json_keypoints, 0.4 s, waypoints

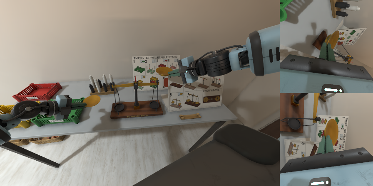R 525 -366 297, 81 17 -57, 55 13 82, 3. L 627 124 150, 37 -74 -56, 26 -50 83, 2. Base. Camera 176 -33 552, 69 -29 -66, -39 -92 0
{"right": {"points": [428.0, -387.1, 365.4, 518.3, -367.9, 287.9, 530.9, -365.0, 306.7]}, "left": {"points": [582.9, 213.0, 217.6, 630.1, 118.3, 159.8, 624.2, 129.5, 141.2]}, "base": [0.0, 0.0, 0.000]}

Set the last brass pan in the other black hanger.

{"right": {"points": [395.0, -423.0, 325.6, 486.2, -403.6, 249.4, 497.2, -401.1, 265.9]}, "left": {"points": [584.4, 166.3, 173.0, 631.2, 72.3, 114.2, 626.0, 82.2, 97.6]}, "base": [-0.4, 0.0, 0.000]}
